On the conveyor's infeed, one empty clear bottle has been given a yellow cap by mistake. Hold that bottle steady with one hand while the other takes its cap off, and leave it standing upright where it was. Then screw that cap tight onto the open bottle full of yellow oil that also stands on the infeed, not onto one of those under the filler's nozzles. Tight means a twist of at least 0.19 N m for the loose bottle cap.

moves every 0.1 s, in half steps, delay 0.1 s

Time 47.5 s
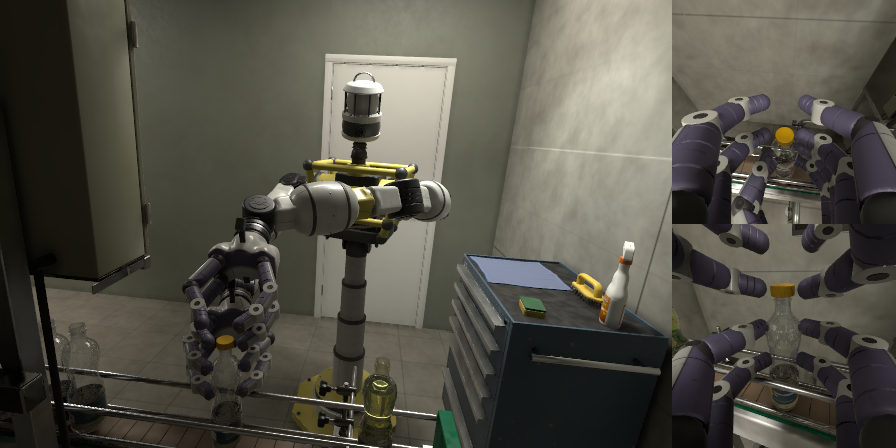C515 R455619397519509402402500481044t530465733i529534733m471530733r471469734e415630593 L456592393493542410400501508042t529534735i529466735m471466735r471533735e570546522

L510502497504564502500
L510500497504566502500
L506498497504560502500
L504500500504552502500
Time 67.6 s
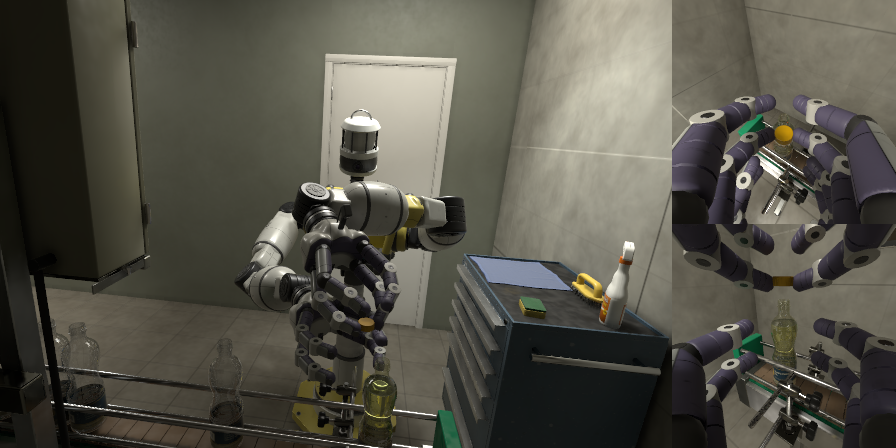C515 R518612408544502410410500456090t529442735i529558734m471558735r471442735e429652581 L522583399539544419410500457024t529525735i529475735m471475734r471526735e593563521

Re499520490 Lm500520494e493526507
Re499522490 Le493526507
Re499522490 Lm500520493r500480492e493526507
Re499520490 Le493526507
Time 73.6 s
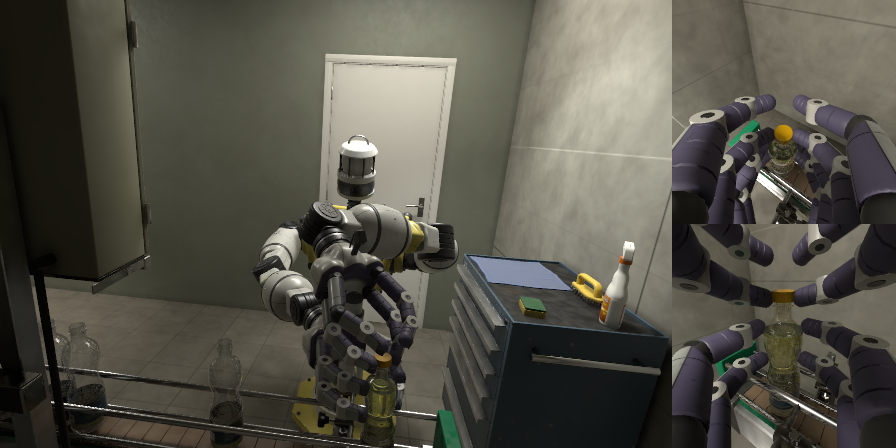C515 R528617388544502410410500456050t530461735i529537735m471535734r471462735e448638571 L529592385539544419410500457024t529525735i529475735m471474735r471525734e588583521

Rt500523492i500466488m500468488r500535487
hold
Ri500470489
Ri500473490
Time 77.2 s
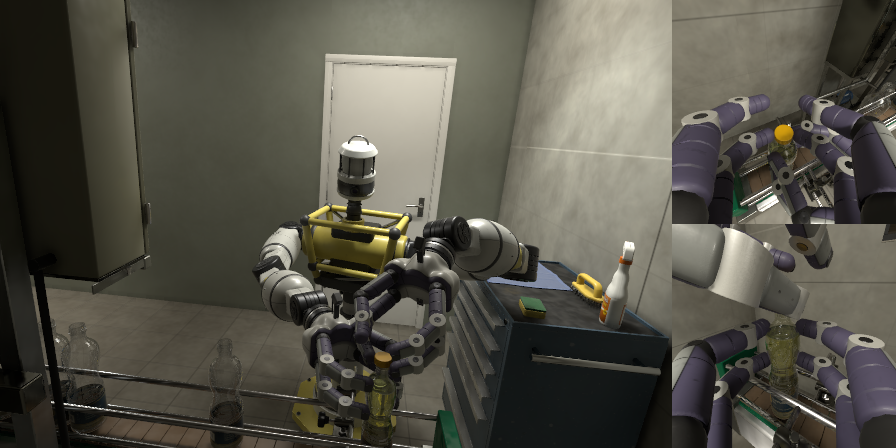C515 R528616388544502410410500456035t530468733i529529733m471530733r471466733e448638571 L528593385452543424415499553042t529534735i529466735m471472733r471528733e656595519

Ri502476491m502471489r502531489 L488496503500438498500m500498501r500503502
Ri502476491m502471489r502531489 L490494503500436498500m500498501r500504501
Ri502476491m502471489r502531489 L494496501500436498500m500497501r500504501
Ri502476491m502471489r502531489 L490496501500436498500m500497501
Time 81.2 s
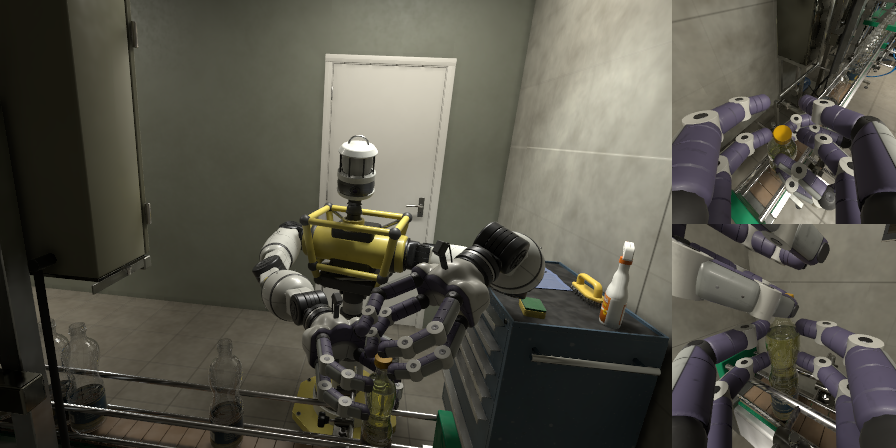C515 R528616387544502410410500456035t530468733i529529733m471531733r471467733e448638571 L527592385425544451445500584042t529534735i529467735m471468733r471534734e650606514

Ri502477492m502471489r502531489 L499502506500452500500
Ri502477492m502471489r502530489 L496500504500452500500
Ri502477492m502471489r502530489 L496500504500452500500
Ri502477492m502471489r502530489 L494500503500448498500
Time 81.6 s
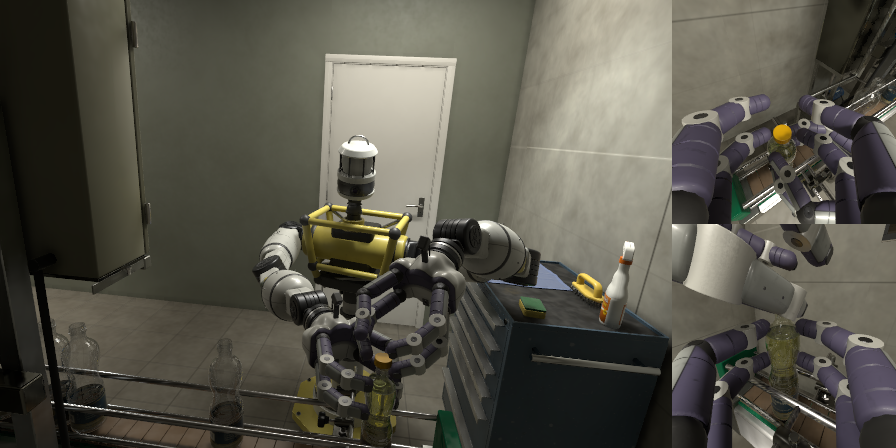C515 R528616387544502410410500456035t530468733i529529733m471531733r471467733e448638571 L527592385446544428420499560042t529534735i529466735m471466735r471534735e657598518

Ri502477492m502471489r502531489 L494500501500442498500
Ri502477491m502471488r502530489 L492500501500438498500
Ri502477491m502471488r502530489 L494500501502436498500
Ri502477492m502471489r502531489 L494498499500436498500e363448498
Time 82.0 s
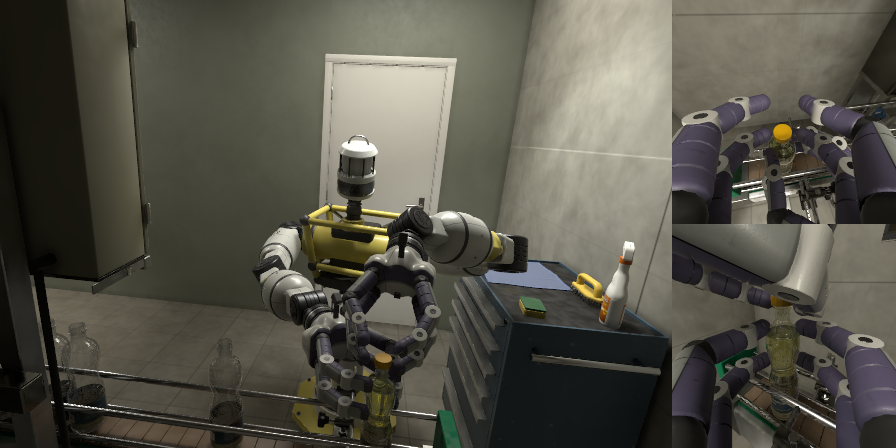C515 R528616387544502410410500456035t530468733i529529733m471531733r471467733e448638571 L528593385477544413403498524042t529534735i529466735m471466735r471534735e646588518

Ri502477491m502471488r502530489 L492496499500436496500
Ri502477492m502471489r502531489 L494498499500436496500
Ri502477492m502471489r502530489 L492498499500440496500e324494505
Ri502477492m502471489r502531489 L494498501500446496500t500495500i500505500m500505500r500495500
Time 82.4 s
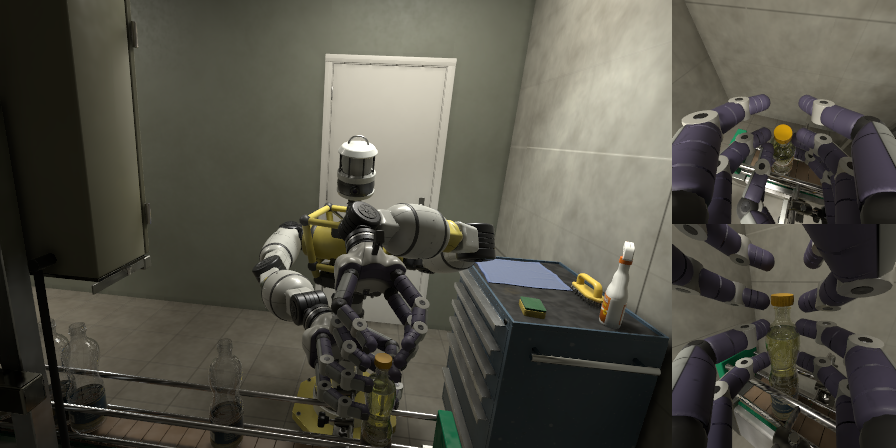C515 R528616387544502410410500456035t530468733i529529733m471530733r471467733e448638571 L529592384515545412402499482042t529534735i529466735m471466735r471534735e619580518

Ri502477492m502471489r502530489 L496500500500456498500
Ri502477491m502471488r502530489 L498500500498470498500t500495500i500505500m500505500r500495500
Ri502477492m502471489r502531489 Lt500495500i500505500m500505500r500495500
Ri502477492m502471489r502530489 L502500502498494496500t500498499i500504499m500504499r500497499
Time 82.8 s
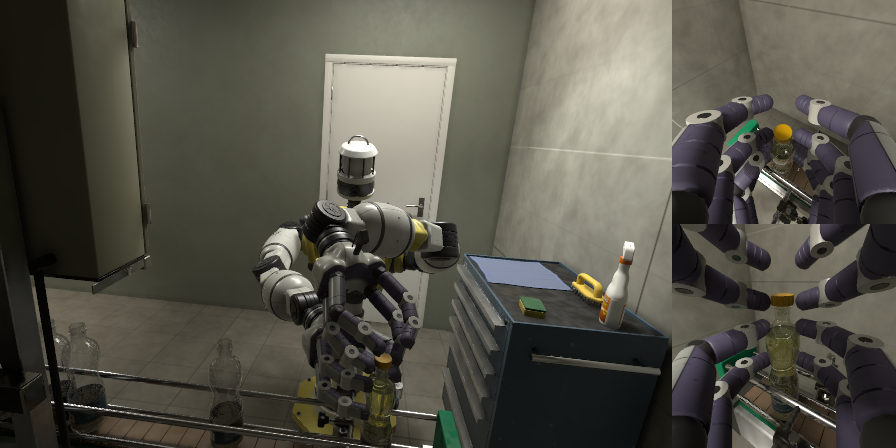C515 R528616387544502410410500456035t530468733i529529733m471530733r471467733e448638571 L529592385537546419409499458031t529529735i529471735m471471735r471529735e591582521

Ri502477492m502471489r502531489 Lt500491497i500513496m500514496r500487496
Ri502477491m502471488r502530489 Lt500486494i500522491m500523491r500478491
Ri502477491m502471488r502530489 L502500498500508500500t500485494i500522491m500524490r500475490
Ri502477492m502471489r502531489 L502500498500522500500t500493497i500511495m500521491r500478492
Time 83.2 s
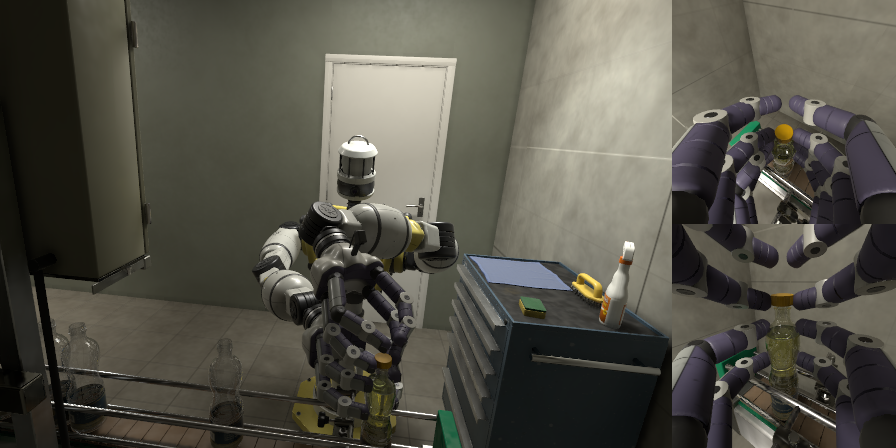C515 R527616387544502410410500456035t530468733i529529733m471530733r471467733e448638571 L529592385538544419409500458000t529514729i529492727m471475734r471526734e590582521

Ri502477492m502471489r502531489 L506500499500538502500t500511505i500483507m500500501r500499501e633486484
Ri502477492m502471489r502531489 L508500499500550502500
Ri502477492m502471489r502531489 L508500501502558502500i500485506m500501501r500498501e670500493
Ri502477491m502471488r502530489 L508502499502560502500
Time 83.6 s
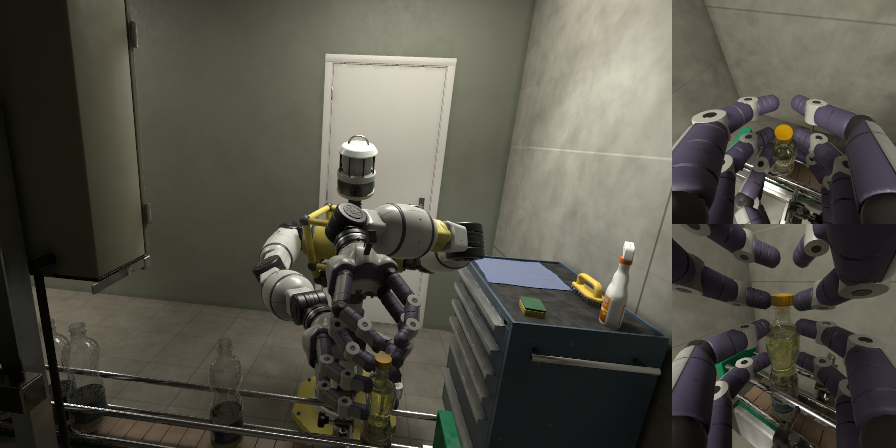C515 R528616387544502410410500456035t529468733i529529733m471531733r471467733e448638571 L529592385516543411402501483020t529524734i529478734m471473735r471527735e610580519

Ri502477491m502471488r502530489 L508502499502560504500m500503500r500496500
Ri502477491m502471488r502530489 L508502497502562504500r500496499
Ri503477492m502471489r502531489 L508502497502562502500m500504499
Ri503477492m502471489r502531489 L508502495502562502500r500496498
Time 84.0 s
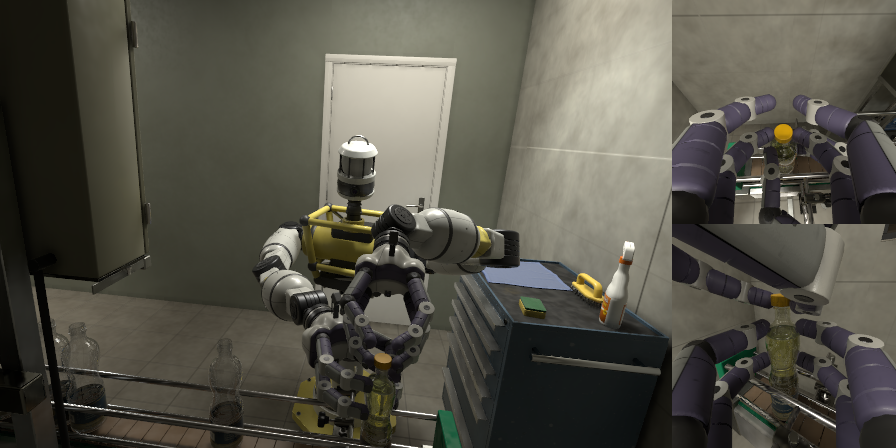C515 R528616387544502410410500456035t529468733i529529733m471531733r471467733e448638571 L528592385476544414404501528024t529525734i529475734m471473736r471527736e644587519

Ri503477491m502471488r502530489 L508504495502562504500m500505498
Ri503477491m502471488r502530489 L508502495502558504500r500496498
Ri503477492m502471489r502531489 L508502495500554504500m500506498
Ri503477492m502471489r502530489 L503502494500550502500r500495498
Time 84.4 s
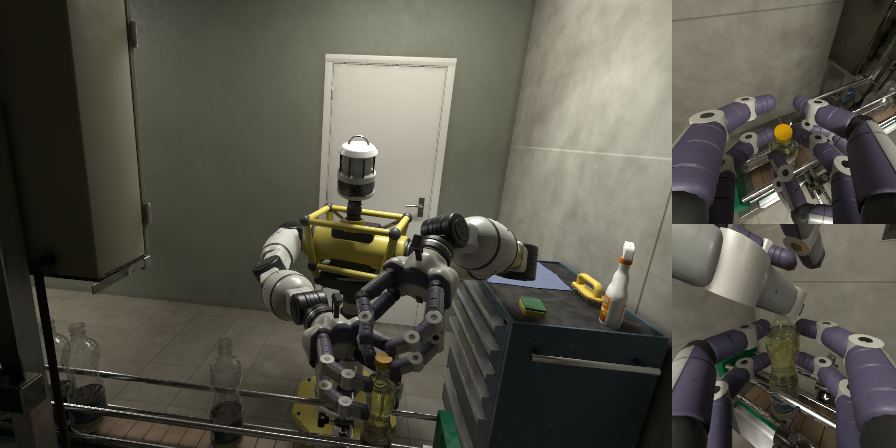C515 R528616387544502410410500456035t529468733i529529733m471530733r471467733e448638571 L528592385444545430422501563024t529525734i529475734m471473735r471526735e656597518

Ri503477492m502471489r502531489 L505502492500550504500m500507498
Ri503477492m502471489r503530489 L503502494500548504500
Ri503477492m502471489r503531489 L501502494500546502500m500507498
Ri503477492m502471489r503530489 L499502494500538502500m500507498r500494498
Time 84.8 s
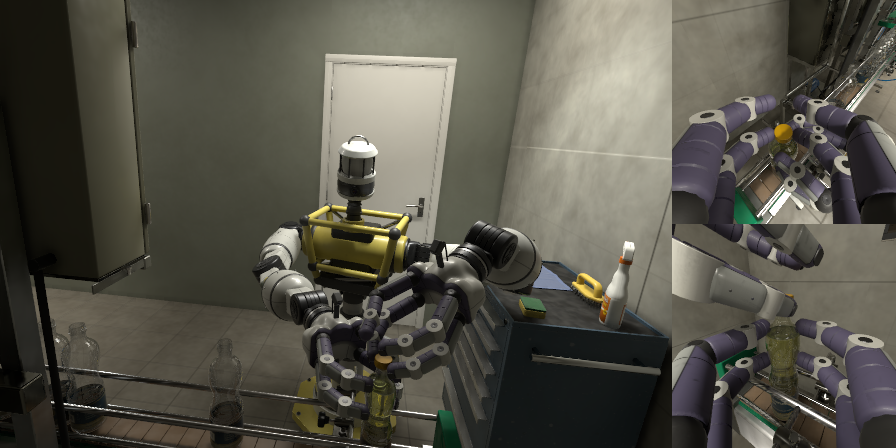C515 R528616387544502410410500456035t529468733i529529733m471531733r471467733e448638571 L528592385424544453448500585024t529525734i529475734m471473735r471526735e651605514

Ri503477492m503471489r503530489 L498502496500528502500t500504500i500496500m500503498r500498498
Ri503477492m503471489r503531489 L500502498500514502500t500509500i500491500m500498498r500504498
Ri503477492m503471489r503531489 L498500500500502500500t500508500m500497498r500506498
Ri503477492m503471489r503530489 L498498500502494500500m500496498r500506499
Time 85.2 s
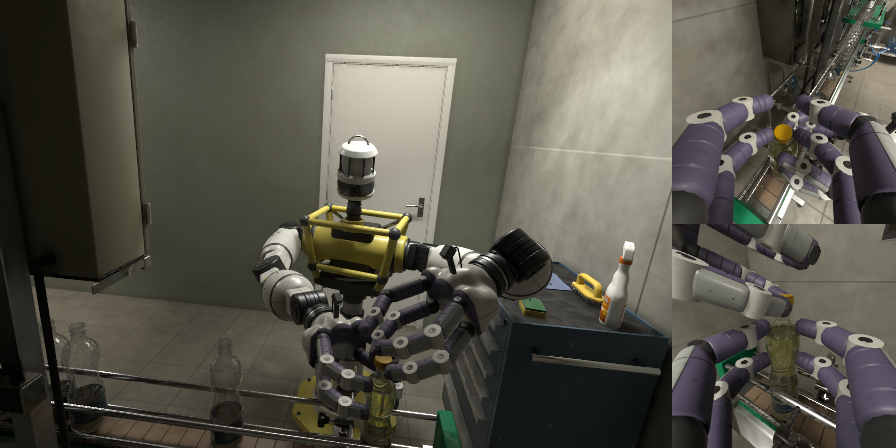C515 R528616387544502410410500456035t529468733i529529733m471531733r471467733e448638571 L528592386417543464460500592036t529531734i529470734m471471734r471528733e643607512

Ri503477491m503471488r503530489 L498496500500490498500m500496499r500505501
Ri503477491m503471488r503531489 L498484504500480498500m500497500
Ri503477492m503471489r503531489 L497474508502468498500m500498501
Ri503477492m503471489r503530489 L495466514504456496500m500499502
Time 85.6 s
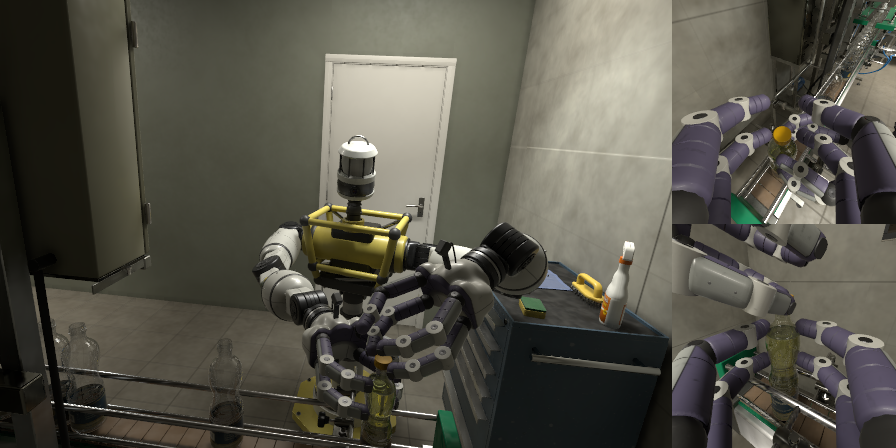C515 R528616387544502410410500456035t529468733i529529733m471531733r471467733e448638571 L527590386423545454448500585042t529534734i529466734m471467733r471534734e649604514

Ri503477492m503471489r503530489 L492466519503450494500
Ri503477491m503471488r503530489 L490474519503450494500t500490500i500510500m500508501r500491501
Ri503477491m503471488r503531489 L489486517504448496500t500488500i500512500m500512500r500489500
Ri503477492m503471489r503531489 L489498515506446495500t500488500i500512500m500512500r500488500
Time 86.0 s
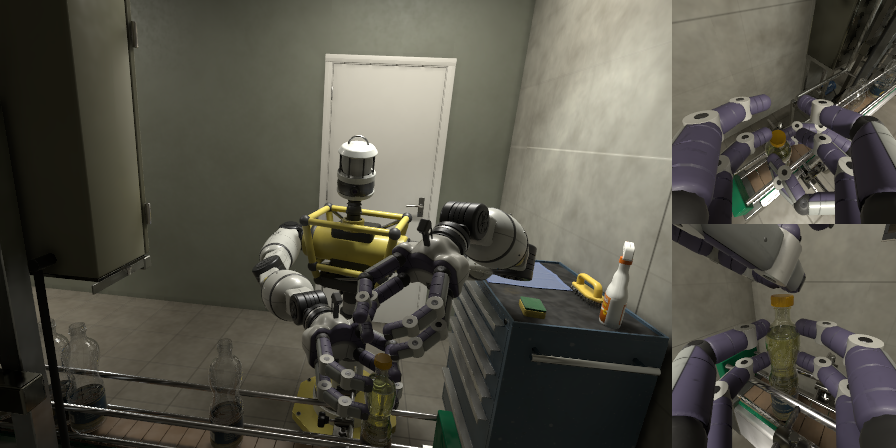C515 R528616387544502410410500456035t529468733i529529733m471531733r471467733e448638571 L527585388446548431421499561027t529526734i529473735m471472735r471527735e652590519

Ri503477492m503471489r503530489 L489500515506444495500t500498499i500503499m500504499r500497499
Ri503477491m503471488r503530489 L489498515508438495500t500492497i500512496m500513496r500487496
Ri503477491m503471488r503531489 L489498515508436495500t500498499i500503499m500504499r500497499
Ri503477491m503471488r503530489 L487498515508434495500t500490497i500514495m500514495r500487495
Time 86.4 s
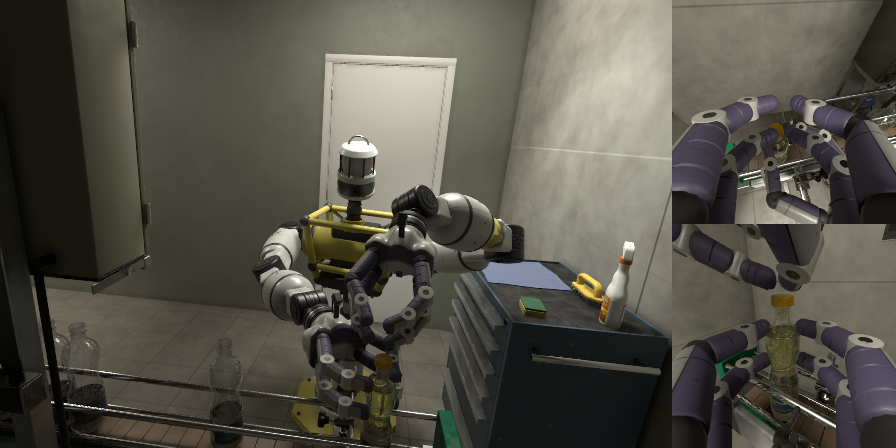C515 R528616387544502410410500456035t529468733i529529733m471531733r471467733e448638571 L526585391478553418403498525008t529518732i529484732m471484732r471516732e638578522

Ri503477492m503471489r503531489 L491500513508436495500t500486494i500520491m500520491r500480491
Ri503477492m503471489r503530489 L489498513508438497500t500502501i500499501m500500501r500501501
Ri503477492m503471489r503530489 L491498513506446497500t500506504i500491505m500492505r500507505
Ri503477492m503471489r503530489 L495500510504458498500t500506503i500493504m500495503r500506503
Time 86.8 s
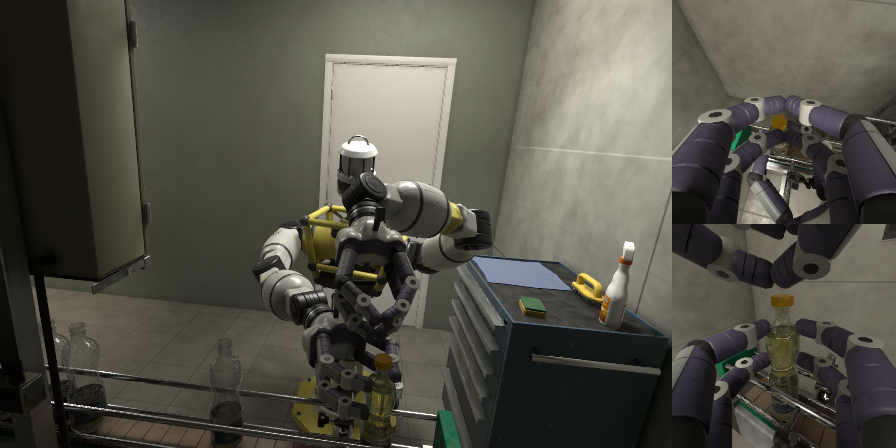C515 R528616387544502410410500456035t529468733i529529733m471530733r471467733e448638571 L526585393512557419401498484004t529516733i529487732m471487732r471514732e610571524

Ri503477492m503471489r503531489 L499502506502474496500t500502502i500495503m500495502r500504502
Ri503477491m503471488r503531489 L500502502r500501501
Ri503477491m503471488r503530489 Li500499501
Ri503477492m503471489r503530489
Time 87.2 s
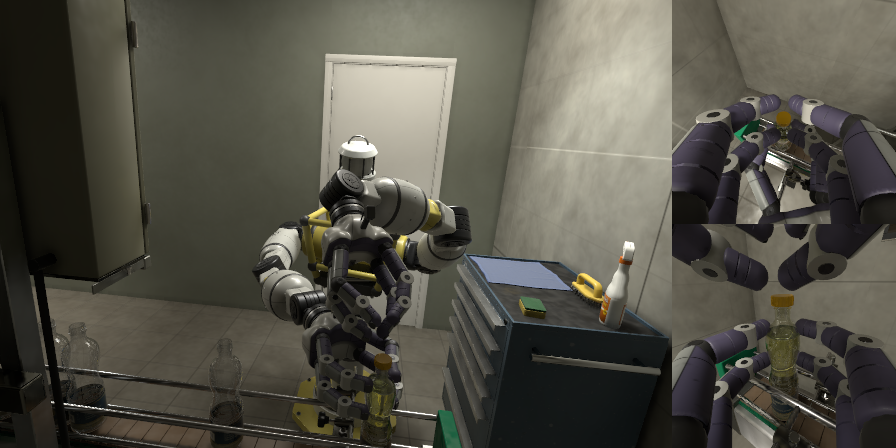C515 R528616387544502410410500456035t529468733i529529733m471531733r471467733e448638571 L526585394522558421404500473011t529519735i529482735m471483734r471518734e600570525

Ri503477492m503471489r503530489
Ri503477492m503471489r503531489
Ri503477492m503471489r503531489 L505502486
Ri503477491m503471488r503531489 L512502459
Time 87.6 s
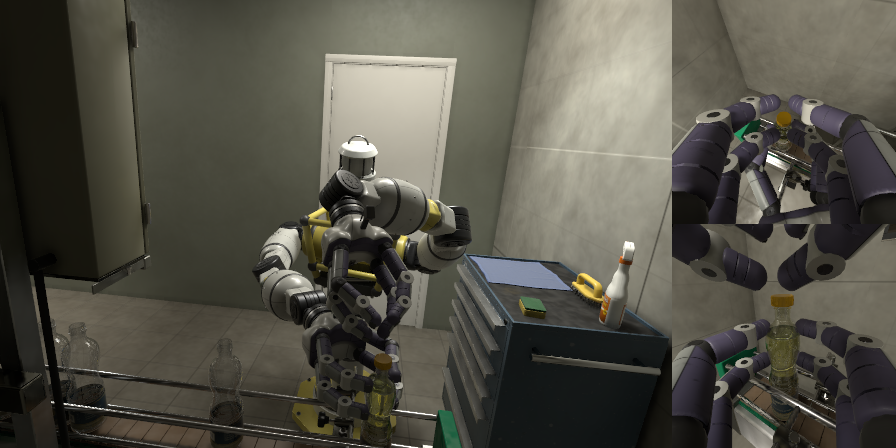C515 R528616387544502410410500456035t529468733i529529733m471531733r471467733e448638571 L526585394522557421404500473011t529519735i529482735m471482734r471518735e600570525

Ri503477491m503471488r503530489 L517506442
Ri503477492m503471489r503530489 L513508447
Ri503477492m503471489r503531489 L507510467
Ri503477492m503471489r503531489 L501520484
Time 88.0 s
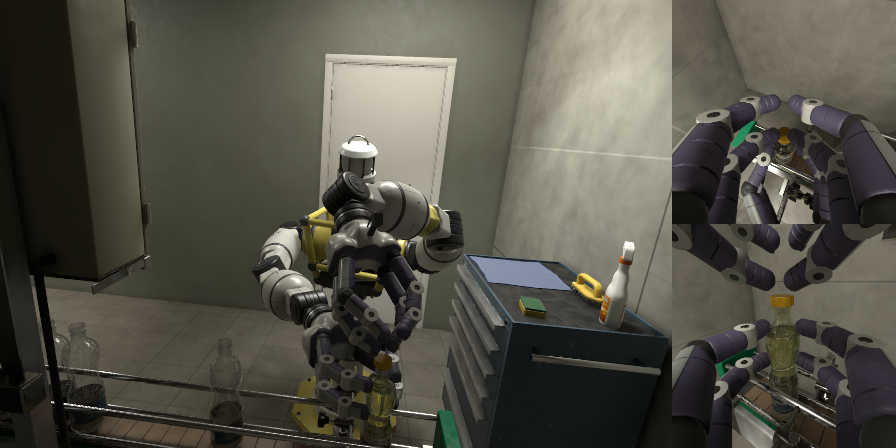C515 R528616387544502410410500456035t529468733i529529733m471530733r471467733e448638571 L529586384522559422404500473011t529519735i529482735m471482734r471518735e594574524

R500510498i503477492m503471489r503531489e498498500 L501530492498500500500
R500510496i503477491m503471488r503530489e498494502 L499534492502500500500
R500512496i503477491m503471488r503530489e496494500 L495544488
R499514494i503477491m503471488r503530489e498496500 L493552487
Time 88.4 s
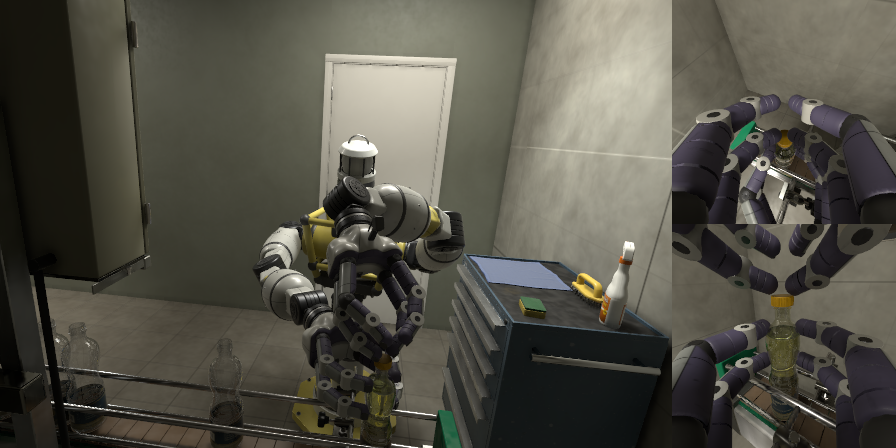C515 R528617387544502410410500456035t529468733i529529733m471531733r471467733e448637571 L530587383523558422404501473011t529519735i529482735m471485732r471519735e595574524

Ri503477492m503471489r503530489 L493556487504500500500m500496504
Ri503477491m503471488r503530489
Ri503477491m503471488r503530489 Lm500495505
Ri503477492m503471489r503531489
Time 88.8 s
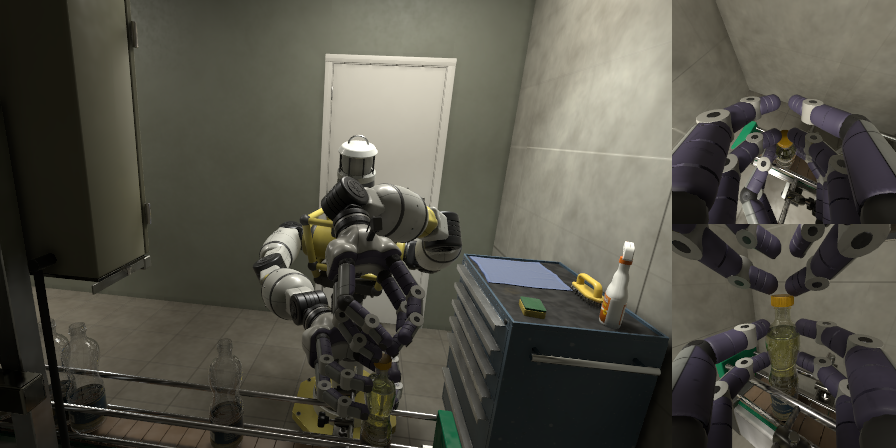C515 R528617387544502410410500456035t529468733i529529733m471531733r471467733e448636571 L530588383524558422404502472011t529519735i529482735m471485732r471519735e593575524

Ri503477492m503471489r503530489 Lm500494506
Ri503477492m503471489r503531489 L493550489502502504500m500493506r500498499
R500512496i503477491m503471488r503530489 L495536492500502504500
R500510498i503478491m503471488r503530489 L502516498t500503500i500497500m500494502r500505502
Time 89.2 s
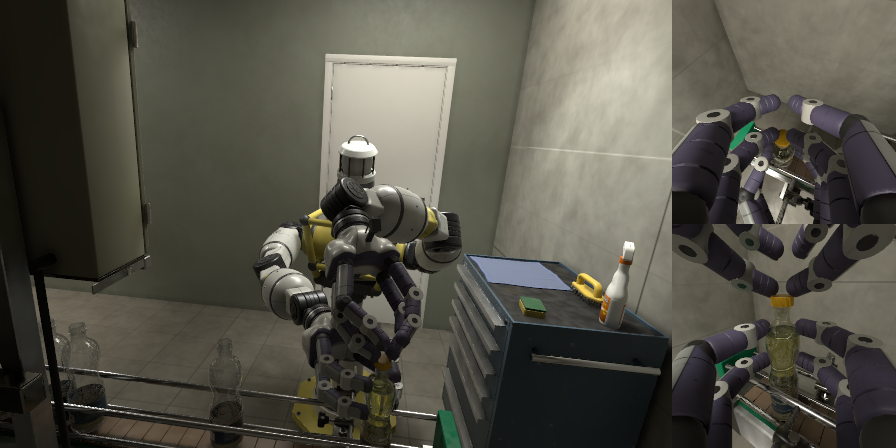C515 R527617387544502410410500456035t529468733i529529733m471530733r471467733e448636571 L529588383523557421404501473011t529518735i529482735m471480736r471516733e593575524

Ri503478492m503471488r503531489 L502502500500500502500m500494501r500506502
R500508498i503478492m503471488r503531489 L502492500t500502500r500506502
Ri503478492m503471488r503531489 L504490500m500494500
Ri503478492m503471488r503531489 Lm500499499r500501500
